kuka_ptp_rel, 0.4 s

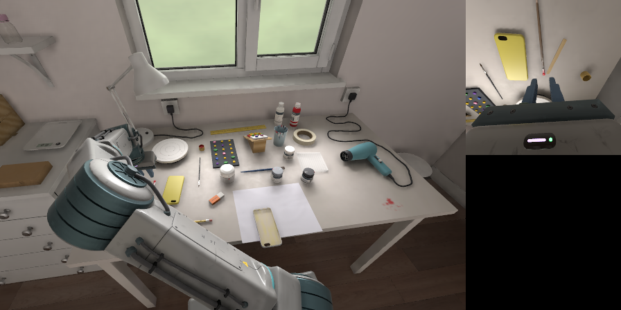R joints -68 49 -51 85 35 50 15, 580 346 847, 27 -2 -96, 5 100 0, 24. Torso joints 403. Base. Head -11 42. Camera 6 134 1421, 72 -14 -67, -20 -98 0

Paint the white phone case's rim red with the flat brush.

PTP_REL {A1 -10.47, A2 -0.47, A3 -2.55, A4 14.62, A5 1.15, A6 -21.54, A7 2.15}
GRIP(20.3)
